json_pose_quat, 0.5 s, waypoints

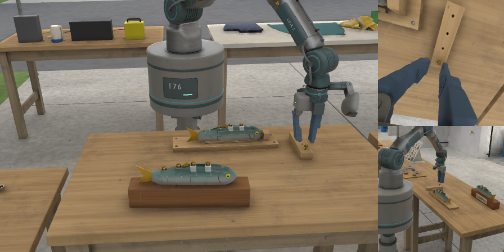R 510 477 72, 0 -1 -100, -15 99 0, 26. Base. Camera 1603 261 631, -89 -14 -44, -14 99 -2
{"arm": {"position": [0.510, 0.477, 0.072], "rotation": [0.001, 0.076, -0.997, 0.003], "gripper": 0.026}, "base": [0.000, 0.000, 0.000]}

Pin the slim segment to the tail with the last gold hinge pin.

{"arm": {"position": [0.509, 0.476, 0.038], "rotation": [0.002, 0.072, -0.997, 0.003]}}
